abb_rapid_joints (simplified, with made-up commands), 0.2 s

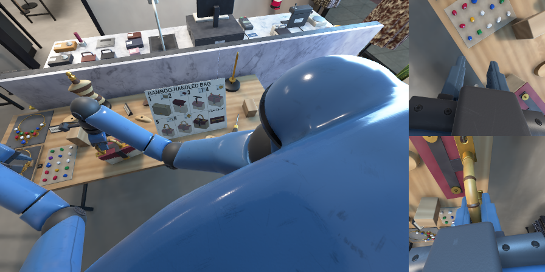R joints -30 39 83 12 -109 141, 570 122 1075, 8 28 -96, -96 26 -1, 17. L joints 16 38 93 0 -110 8, 654 379 1123, 35 10 -93, 39 -92 5, 36. Torso joints 750. Base. Head -39 61. Camera 81 -41 1658, 38 -30 -87, -63 -78 0
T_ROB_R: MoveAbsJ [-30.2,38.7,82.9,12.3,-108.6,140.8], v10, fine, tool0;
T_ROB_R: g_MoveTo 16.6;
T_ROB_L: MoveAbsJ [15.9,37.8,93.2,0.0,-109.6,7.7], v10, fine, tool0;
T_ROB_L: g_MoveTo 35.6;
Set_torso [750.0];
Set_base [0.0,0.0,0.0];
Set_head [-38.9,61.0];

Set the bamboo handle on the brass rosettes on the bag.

T_ROB_R: MoveAbsJ [-28.7,40.2,78.0,12.5,-105.5,138.7], v150, fine, tool0;
T_ROB_R: g_MoveTo 0.3;
T_ROB_L: MoveAbsJ [15.9,37.9,93.1,0.0,-109.6,7.7], v10, fine, tool0;
